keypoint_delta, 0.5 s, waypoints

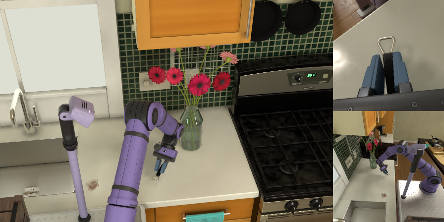R -42 1432 1407, -34 71 -61, -91 -9 39, 17. Camera 1500, -1 62 79, 100 1 0

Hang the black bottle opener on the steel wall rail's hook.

R468500517370452560415447563
